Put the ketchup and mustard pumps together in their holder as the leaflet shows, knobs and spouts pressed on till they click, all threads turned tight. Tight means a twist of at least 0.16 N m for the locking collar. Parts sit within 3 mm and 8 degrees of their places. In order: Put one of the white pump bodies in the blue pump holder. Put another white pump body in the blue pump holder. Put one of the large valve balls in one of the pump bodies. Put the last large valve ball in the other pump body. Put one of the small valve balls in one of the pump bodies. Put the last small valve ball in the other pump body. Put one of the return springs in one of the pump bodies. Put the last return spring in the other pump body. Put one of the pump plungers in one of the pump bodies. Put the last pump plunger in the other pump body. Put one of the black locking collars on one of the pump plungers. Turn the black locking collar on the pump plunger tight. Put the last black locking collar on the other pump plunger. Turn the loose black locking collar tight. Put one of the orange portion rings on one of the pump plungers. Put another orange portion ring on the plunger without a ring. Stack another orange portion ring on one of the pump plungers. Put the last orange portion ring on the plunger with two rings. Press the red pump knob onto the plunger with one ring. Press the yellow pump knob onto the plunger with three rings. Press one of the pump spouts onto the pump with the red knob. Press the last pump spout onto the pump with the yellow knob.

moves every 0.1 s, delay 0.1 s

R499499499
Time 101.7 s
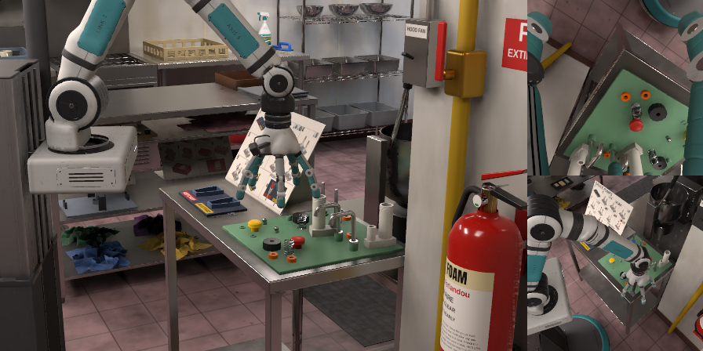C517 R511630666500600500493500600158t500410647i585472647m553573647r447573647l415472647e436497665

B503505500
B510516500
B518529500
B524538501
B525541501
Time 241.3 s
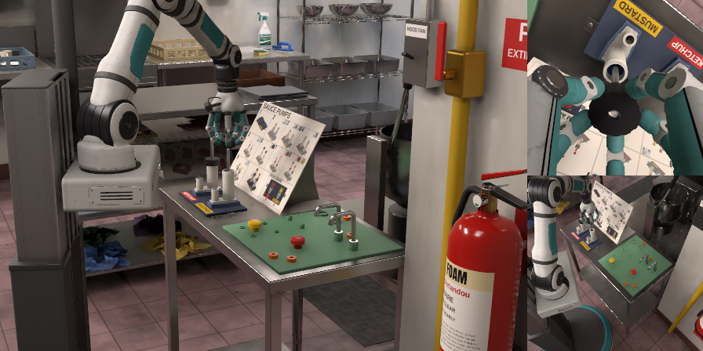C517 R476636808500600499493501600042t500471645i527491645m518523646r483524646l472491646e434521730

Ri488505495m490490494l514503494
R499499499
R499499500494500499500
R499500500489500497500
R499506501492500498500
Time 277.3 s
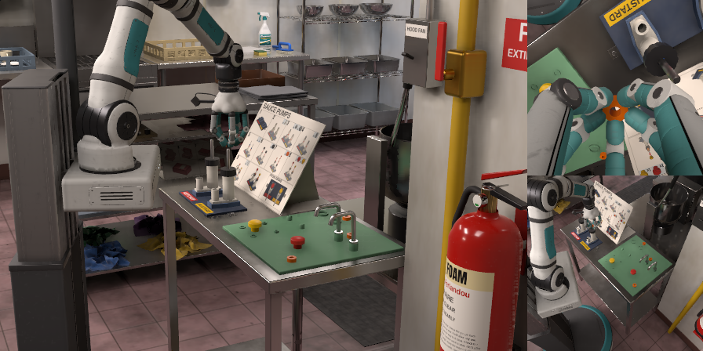C517 R476632796500600499587500550018t500483646i516494645m510514645r490514645l483495646e431517723

R481499550501503501500
R482499550501503500500
R482499550501503500500
R481499550501503500500
R482501547501502500500
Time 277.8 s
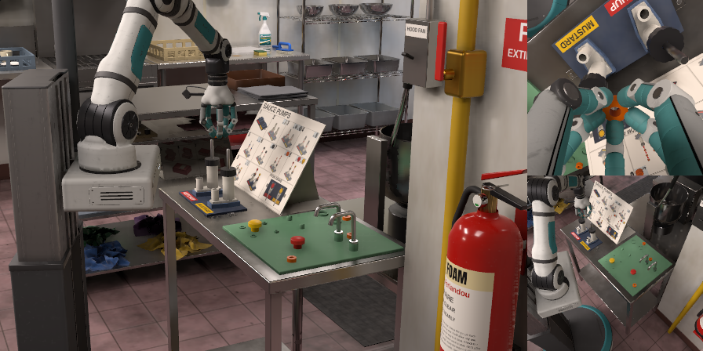C517 R466632823500600499589500545018t500483646i516494645m510514645r490514646l484495646e432527739

R487508534501501500500
R493514519501501500500
R497510507
R499503501m495490495l512504493
hold
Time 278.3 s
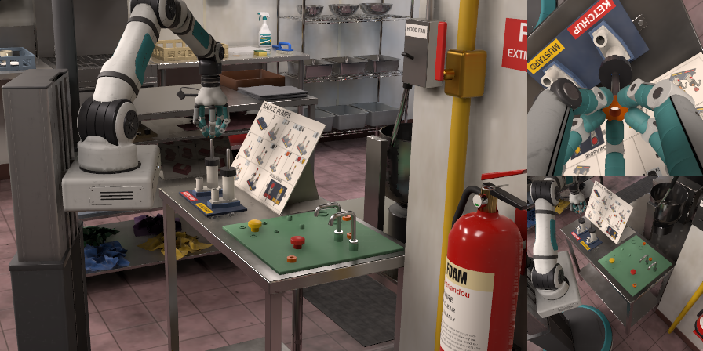C517 R462636837500600500590500544018t500483646i516494645m510514645r490514646l484495646e431533747

hold
hold
R500502499
R500504498500500501500
R499505498
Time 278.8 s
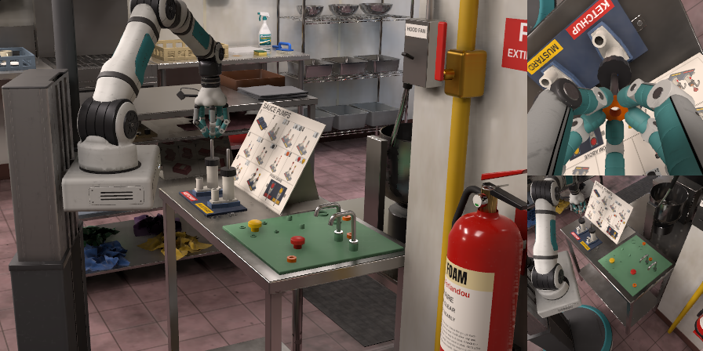C517 R462637837500600500590500544018t500483646i516495645m510514645r490514646l484495646e432534748

R499504498i489505493r506490494
R499504499t500508496i489505494
R500504499
R500503499i489504494
hold
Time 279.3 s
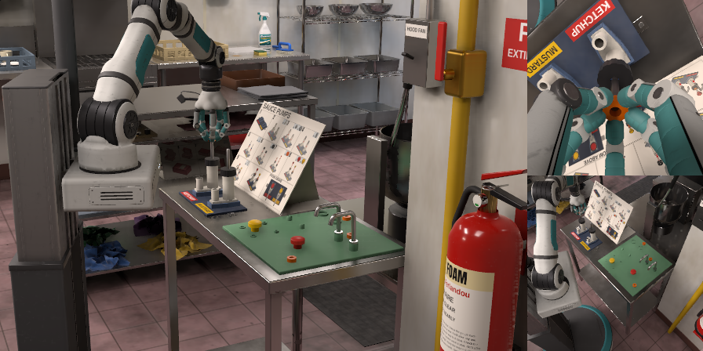C517 R462640837499600500590501544019t500483646i517495646m510514645r490514646l484495646e432535748

hold
Rl511503494
R499500499
R499506499
R499515499
R500523499m495491495r506491495
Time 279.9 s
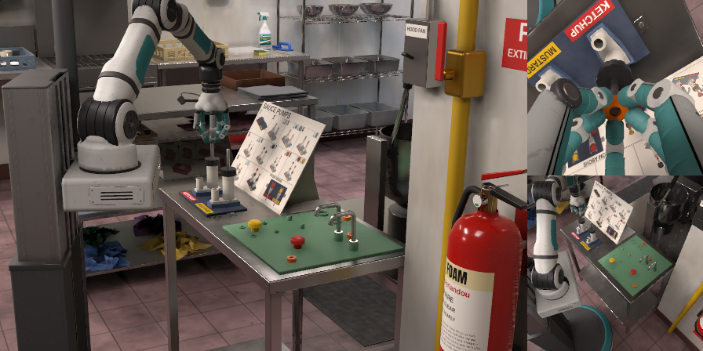C517 R462642837499600500590501544019t500483646i517495645m510514645r490514646l484495646e432536749

R500526499
R500521498
R499513499t500506497i492503496m496493496r504493496l508502496
R499507499t500502499i497501499m499498499r501498499l503501499
R499503499t500499500i501500500m500501500r499500500l499500500
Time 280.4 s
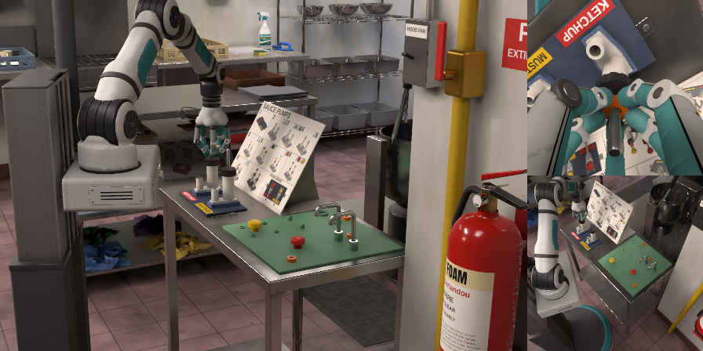C517 R462653837499600500590501544019t500483646i517494646m510514645r490514646l483495646e434540752

hold
Rt500499500m501500500r499501500
Ri501500500m501501500l499500500
Rt500497500i503499500m502502500r498503500l497499500
Ri504499499m502503499r498503499l497499499
